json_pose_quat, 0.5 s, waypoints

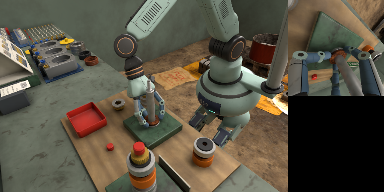R 465 79 914, 1 46 -89, 2 89 46, 42, tips 0 -22 133, 29 14 149, -30 15 150. Base. Camera 734 474 1365, -43 -68 -60, -81 58 -7
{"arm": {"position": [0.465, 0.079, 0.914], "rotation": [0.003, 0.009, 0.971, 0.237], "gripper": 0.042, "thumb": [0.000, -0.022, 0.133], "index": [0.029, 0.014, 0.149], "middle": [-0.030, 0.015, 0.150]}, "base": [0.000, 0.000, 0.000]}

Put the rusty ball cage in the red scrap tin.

{"arm": {"position": [0.466, 0.079, 1.025], "rotation": [0.004, 0.008, 0.972, 0.234], "gripper": 0.028, "thumb": [0.000, -0.021, 0.133], "index": [0.013, 0.007, 0.145], "middle": [-0.014, 0.008, 0.145]}, "base": [-0.001, 0.000, 0.001]}
